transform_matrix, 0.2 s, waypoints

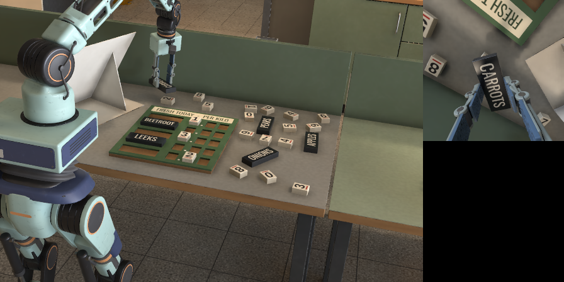R 667 -93 85, 16 10 -98, -77 63 -6, 43. Base. Camera -1235 -748 850, 87 21 -45, 26 -96 6
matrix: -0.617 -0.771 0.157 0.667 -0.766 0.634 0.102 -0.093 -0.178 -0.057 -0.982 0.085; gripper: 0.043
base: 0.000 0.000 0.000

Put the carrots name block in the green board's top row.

matrix: -0.811 -0.559 0.171 0.649 -0.558 0.828 0.057 -0.100 -0.173 -0.049 -0.984 0.091; gripper: 0.033
